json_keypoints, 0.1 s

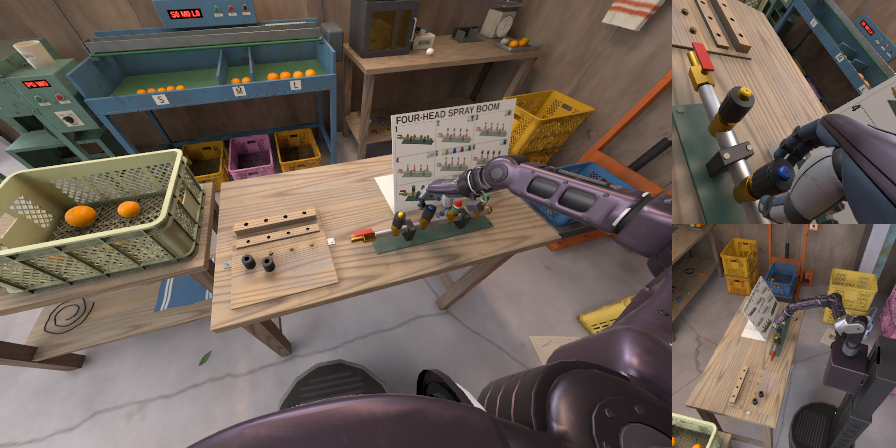R 488 -338 105, -1 -1 -100, 81 58 -1, 35, tips 12 15 104, 20 63 105, 5 63 106, -8 33 54, -18 32 49. Base. Head -9 52. Camera 124 -15 568, 61 -10 -79, -16 -99 0
{"arm": {"points": [489.2, -337.1, 225.0, 465.4, -353.8, 105.3, 510.3, -321.7, 104.6], "thumb": [12.2, 15.2, 104.2], "index": [20.5, 62.7, 105.2], "middle": [5.0, 63.3, 105.6], "ring": [-7.8, 33.3, 54.1], "little": [-18.1, 32.2, 48.5]}, "base": [0.0, 0.0, 0.000], "head": [-0.160, 0.909]}

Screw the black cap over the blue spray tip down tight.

{"arm": {"points": [488.7, -335.9, 225.4, 476.3, -357.6, 105.6, 501.1, -316.3, 105.2], "thumb": [12.2, 20.2, 104.2], "index": [19.5, 57.7, 105.3], "middle": [5.0, 57.3, 105.6], "ring": [-8.8, 34.2, 55.1], "little": [-18.1, 33.2, 50.5]}, "base": [0.0, -0.1, 0.000]}
